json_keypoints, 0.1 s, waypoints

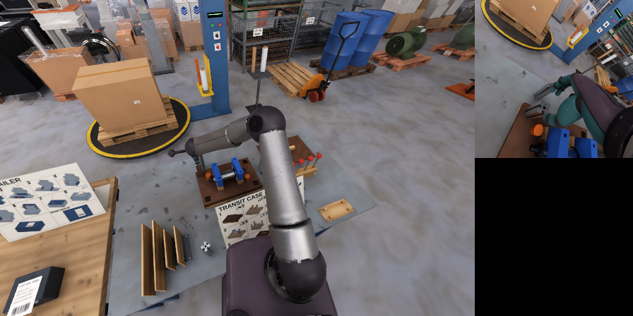R 599 340 1003, 2 1 -100, 98 22 2, 52, tips 15 14 124, 24 80 125, 6 81 125, -10 40 60, -22 40 55. Base. Camera 19 151 1701, 63 -4 -77, -6 -100 0
{"arm": {"points": [596.2, 339.3, 1123.1, 563.6, 332.2, 1002.4, 633.6, 348.0, 1003.9], "thumb": [14.9, 13.6, 124.4], "index": [23.8, 80.2, 125.5], "middle": [6.1, 80.5, 125.4], "ring": [-9.9, 40.3, 59.7], "little": [-21.6, 40.4, 54.5]}, "base": [0.0, 0.0, 0.000]}

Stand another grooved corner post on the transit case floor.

{"arm": {"points": [652.6, 346.3, 1121.1, 618.2, 355.6, 1000.6, 689.7, 337.0, 1001.5], "thumb": [14.5, 12.7, 124.4], "index": [23.8, 81.6, 125.4], "middle": [6.0, 81.9, 125.3], "ring": [-10.0, 40.5, 62.4], "little": [-20.9, 39.1, 59.3]}, "base": [-0.4, -0.1, 0.000]}
